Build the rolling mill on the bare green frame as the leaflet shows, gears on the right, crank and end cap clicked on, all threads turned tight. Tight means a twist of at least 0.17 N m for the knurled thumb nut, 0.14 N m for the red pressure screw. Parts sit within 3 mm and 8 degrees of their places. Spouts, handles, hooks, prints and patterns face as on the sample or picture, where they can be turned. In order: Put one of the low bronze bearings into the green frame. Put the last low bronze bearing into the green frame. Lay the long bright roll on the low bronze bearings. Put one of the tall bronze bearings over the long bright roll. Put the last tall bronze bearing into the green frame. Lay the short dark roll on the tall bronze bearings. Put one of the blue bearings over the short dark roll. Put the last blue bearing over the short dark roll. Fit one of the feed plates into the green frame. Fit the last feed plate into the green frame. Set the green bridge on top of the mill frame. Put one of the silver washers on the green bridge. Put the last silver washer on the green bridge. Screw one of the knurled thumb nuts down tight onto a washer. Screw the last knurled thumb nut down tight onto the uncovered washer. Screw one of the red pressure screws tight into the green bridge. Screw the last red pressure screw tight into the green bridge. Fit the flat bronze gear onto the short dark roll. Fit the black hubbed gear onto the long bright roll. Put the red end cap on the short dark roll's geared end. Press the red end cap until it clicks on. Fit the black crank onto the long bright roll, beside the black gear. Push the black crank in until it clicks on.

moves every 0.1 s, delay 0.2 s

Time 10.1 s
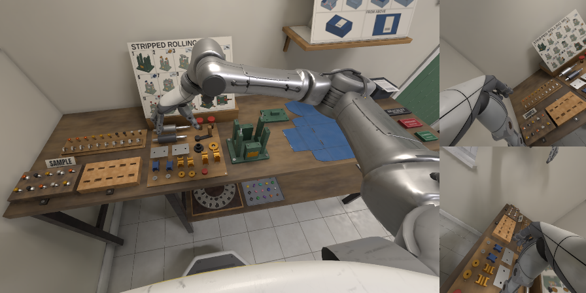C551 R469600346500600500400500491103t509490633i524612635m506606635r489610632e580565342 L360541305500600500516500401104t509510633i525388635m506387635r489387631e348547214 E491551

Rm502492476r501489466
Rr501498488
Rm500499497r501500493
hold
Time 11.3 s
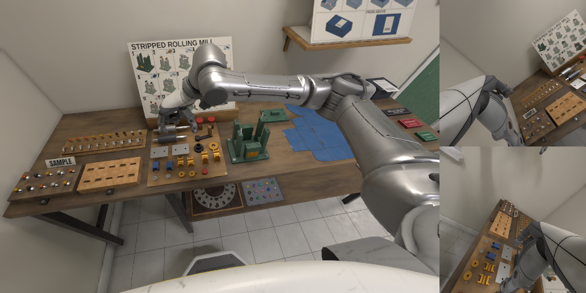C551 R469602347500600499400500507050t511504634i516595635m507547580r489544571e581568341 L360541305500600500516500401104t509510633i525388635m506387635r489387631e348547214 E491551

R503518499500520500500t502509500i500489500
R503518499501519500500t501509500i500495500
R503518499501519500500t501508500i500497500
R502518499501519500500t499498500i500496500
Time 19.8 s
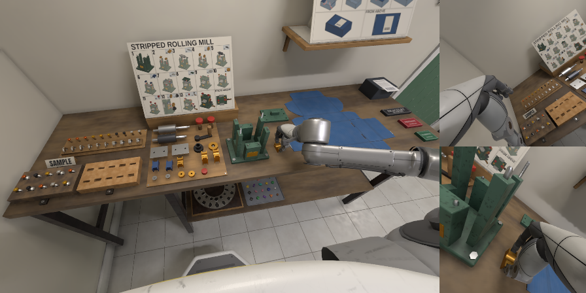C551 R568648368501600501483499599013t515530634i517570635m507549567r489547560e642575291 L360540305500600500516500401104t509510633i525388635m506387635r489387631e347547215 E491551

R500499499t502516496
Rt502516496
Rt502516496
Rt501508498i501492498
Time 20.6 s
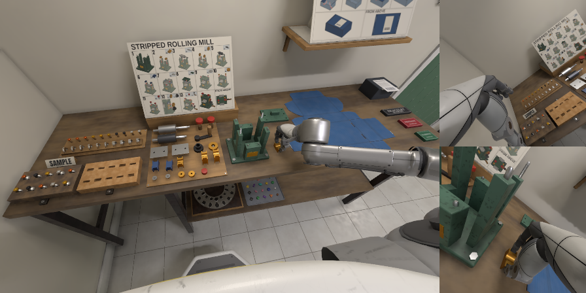C551 R568648368501600501483499599014t515529634i517571636m507549567r489547560e642576291 L360540305500600500516500401104t509510633i525388635m506387635r489387631e347547215 E491551

hold
Rt499497500i500504500
Ri500503500
Ri500503500m500499503r500499503
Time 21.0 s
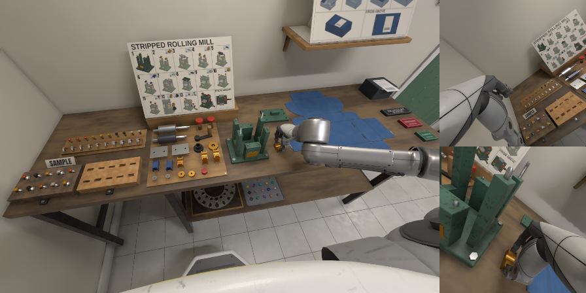C551 R568648368501600501483499599017t515527634i517572635m507549567r489547560e642576291 L360540305500600500516500401104t509510633i525388635m506387635r489387631e347547215 E491551

Rm500499506r500499505
R500496499m500499506r500499506
R500491499t500499500i500501500m499500507r500499506
R501487499m499500506r500498505
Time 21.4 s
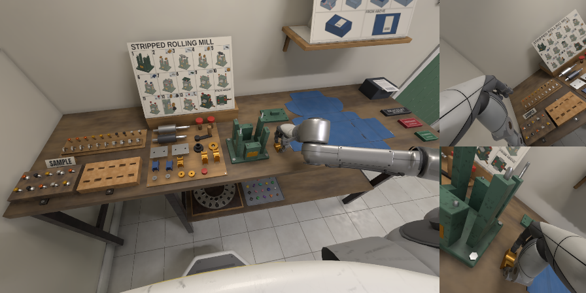C551 R568648368501600501483499599021t514525634i517576635m507548571r489546563e642576291 L360540305500600500516500401104t509510633i525388635m506387635r489387631e347547215 E491551

R501486499m500500505r500498504
R500489499i499500500
hold
hold
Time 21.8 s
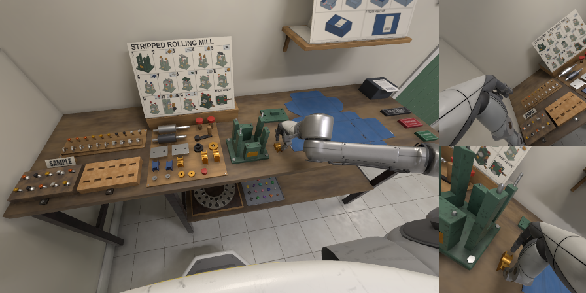C551 R568643368501600501483499599022t514524634i517577635m507547579r489544570e643573291 L360540305500600500516500401104t509510633i525388635m506387635r489387631e347547215 E491551

hold
Rt500499501i500502501m499500502
Rt499492502i501510502m499501513r500499506
Rt497480502i503522502m498511534r499502528
Rt496472499i507527500m498541549r498523552
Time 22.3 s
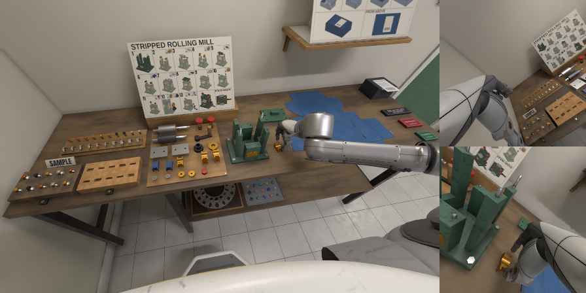C551 R568643368501600501483499599024t514523634i516579636m507547581r489543571e643572292 L360540305500600500516500401104t509510633i525388635m506387635r489387631e347547215 E491551

Rt496475497i505521498m500561539r497562551
Ri505512497m502543518r499561529
Rm502525502r502538506
Ri502503499m501511499r502517498
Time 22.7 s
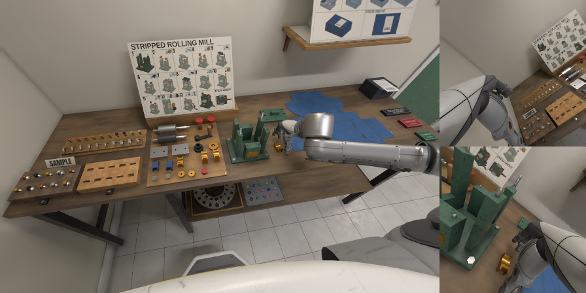C551 R568643368501600501483499599094t509493634i522609636m505597636r487585632e643572292 L360540305500600500516500401104t509510633i525388635m506387635r489387631e347547215 E491551

hold
R502498499500499500500t501505501i501501500m500494500r500498499
R503495499500496500500t501508501i500496500m500488500r500492500
R505493500500492500500t502511500i500493499m500488500r500489500
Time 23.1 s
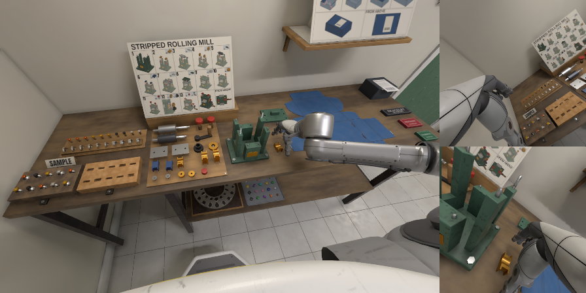C551 R568643368501600501483499599104t509490633i525609636m507612635r489612632e643572292 L360540305500600500516500401104t509510633i525388635m506387635r489387631e347547215 E491551

R508495500500487500500t502510500i500491499m500490500r500490500
R510497500500483500500t502509500i500491499m500490500r500489500
R511498500500481500500t501509500i500491500m500490500r500489500
R511498500500481501500t502510500i500490500m500490500r500489500
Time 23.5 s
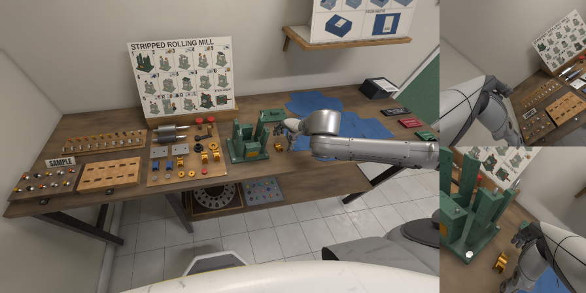C551 R570641368501600501469499595078t511504634i525600635m507596635r489598632e644568290 L360540305500600500516500401104t509510633i525388635m506387635r489387631e347547215 E491551

R511499500499481501500t502510500i500490500m500490500r500490500
R511498500499481500500t502510500i500489500m500489500r500490500
R509497500500481500500t502510500i500489500m500489500r500490500
R508497499500481500500t502509500i500489500m500495500r500494500e497474509
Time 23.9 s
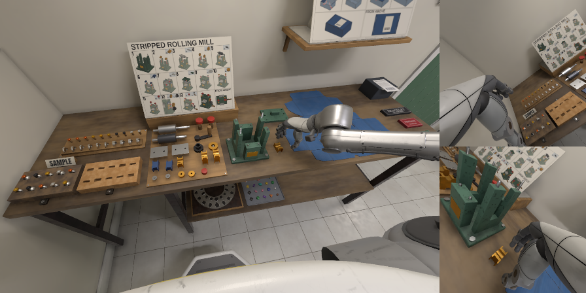C551 R574641369500600500445500583053t513516634i525587635m506583635r489584632e646559289 L360540305500600500516500401104t509510633i525388635m506387635r489387631e347547215 E491551

R506498499500480500500t501504500i500495500m500497500r500496500
R504498499500480500500t500503500i500496500
R502498498500481500500t500499500i501500500
R500498498500481500500t500504499i500497499m500498499
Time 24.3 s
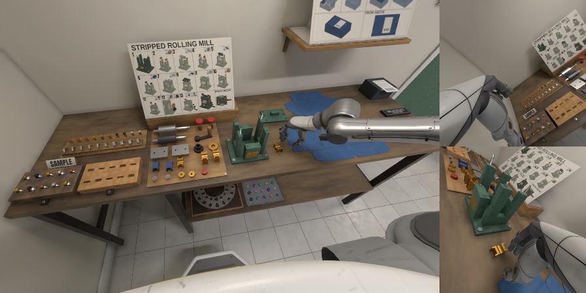C551 R577641369500600501424500565034t514525634i525576635m506575635r489576632e645549292 L360541305500600500516500401104t509510633i525388635m506387635r489387631e347548215 E491551

R498498497499480499500t500501500i500499500m500499500
R495498497499480500500t500501500
R493497496499480500500t500507499i500497500m500498500
R491498496500480500500t500500501i500500501m500501500
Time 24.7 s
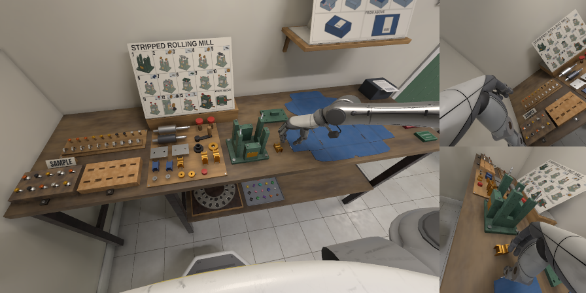C551 R577640368500600501409500542031t515527634i525574635m506574635r489575632e643545296 L360541305500600500516500401104t509510633i525388635m506387635r489387631e347548214 E491551

R491498496500480500500t500499500i500501500m500501500
R490499496500480500500
R490499496499481500500t500499500
R490501496499481500500
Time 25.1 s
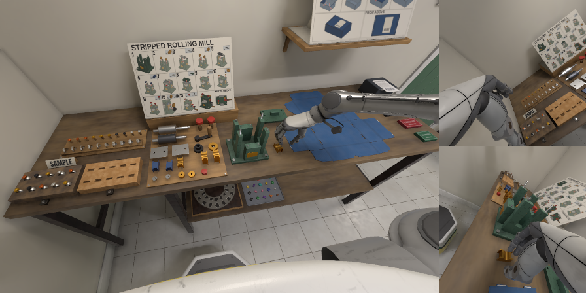C551 R573640367500600501401500515030t515528634i525573635m506574635r489575632e641549300 L360541305500600500516500401104t509510633i525388635m506387635r489387631e347548214 E491551

R491503497500483500500
R492507497500486500500e490507514
R495509498500491499500e490507513
R498508498500495499500
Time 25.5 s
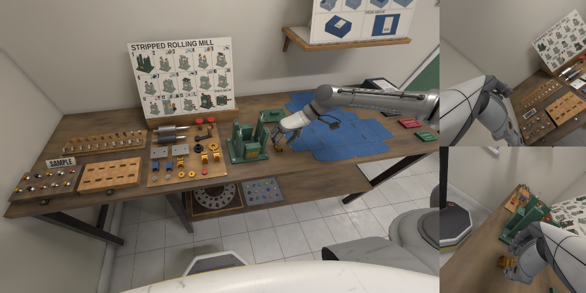C551 R569641366500600501401500490031t515527634i525574635m506574635r489575632e637553305 L360541305500600500516500401104t509510633i525388635m506387635r489387631e347548214 E491551

R500504498500498500500
hold
hold
hold
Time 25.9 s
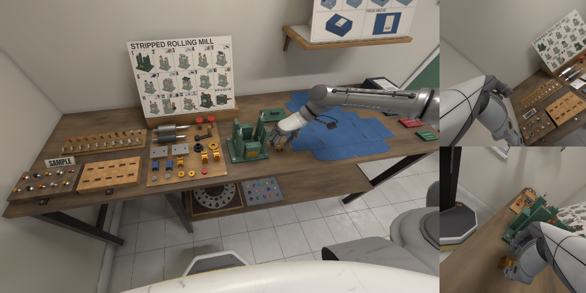C551 R568642365500600500402500483031t515527634i525574635m506574635r489575632e635554307 L360540305500600500516500401104t509510633i525388635m506387635r489387631e347547214 E491551

R501503500500497500500
R501506500500495500500
R501509500500495500500
R502510500500497500500t500502500i500499500m500499500r500498500
R501511499500498500500r500497500
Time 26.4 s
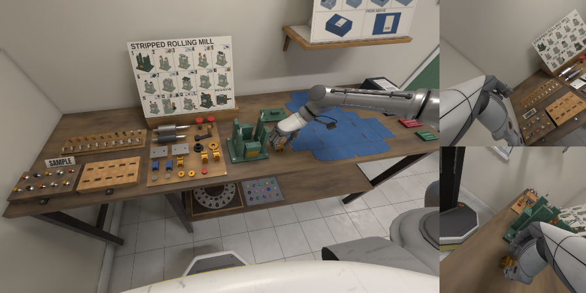C551 R568644366500600500402500479031t515527634i525574635m506574635r489575632e634555308 L360540305500600500516500401104t509510633i525388635m506387635r489387631e347547215 E491551

R501510499t501511498i499495499m500497499
R501506499t500502500i500498500m500498500
Rt500506499i500497500m500498500
Rt501513496i499493498m500496499r500496500
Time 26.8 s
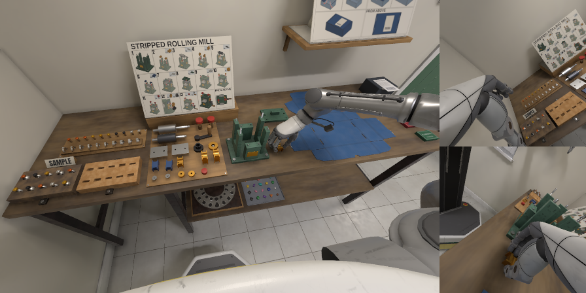C551 R569648366500600500403500476025t515531634i525572635m506573635r489572632e633558310 L360540305500600500516500401104t509510633i525388635m506387635r489387631e347547215 E491551

R500499499t502524492i499487496m500493498r500495500
Rt502523491i499486495m500492497
Rt502523491i499486495r500495498
Rt502523491i498485495m499492497r500494498
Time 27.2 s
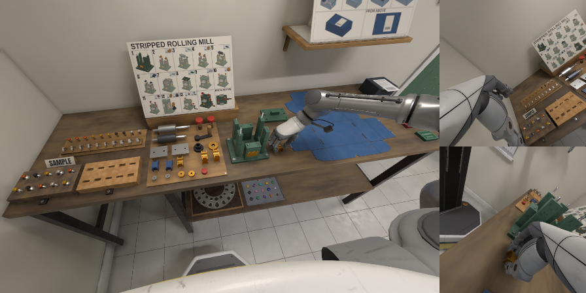C551 R569649366500600500403500476018t516536633i524570635m507570635r489570632e633559310 L360540305500600500516500401104t509510633i525388635m506387635r489387631e347547215 E491551

Rt502523492
Rt502523492i498486496r500496499
Rt502524491m500493498r500496499
R500495499t502524491
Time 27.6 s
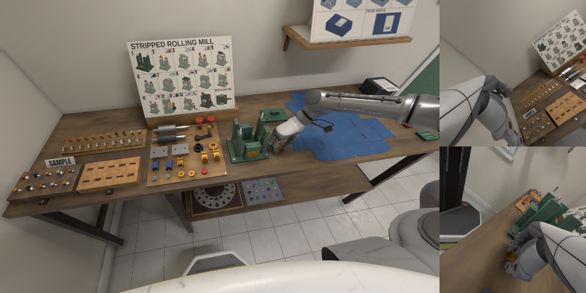C551 R569649366500600500403500476018t516536633i524569634m506569634r489569632e633559309 L360540305500600500516500401104t509510633i525388635m506387635r489387631e347547214 E491551

R500487499t502524491
R500475499t501524491
R501462499t501524491
R500453499t501524491e505474496
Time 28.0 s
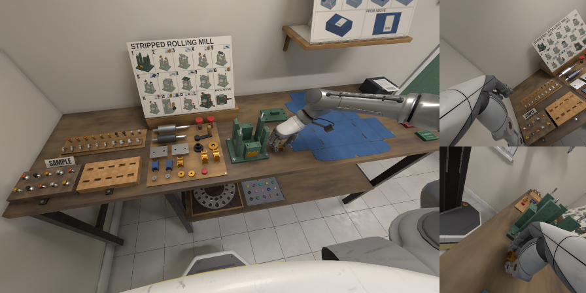C551 R568647366500600500403500476018t516536633i524569635m506569635r489569632e633558309 L360540305500600500516500401104t509510633i525388635m506387635r489387631e347547214 E491551

R500447500t501524491
R496445499t501524491
R490446499499501500500t501524491
R480451500499502500500t501523491
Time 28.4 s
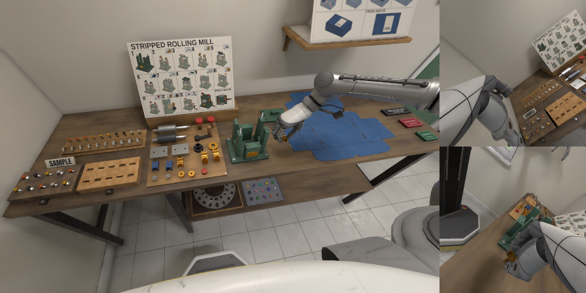C551 R568630366500600501403500476018t516535633i524569635m506569635r489569632e636548307 L360540305500600500516500401104t509510633i525388635m506387635r489387631e347547214 E491551

R468461501500503500500t501523491
R459472501500503500500t501524491e487493516
R455483501500503500500t501524491e484495519
R463495501500503501500t500523491
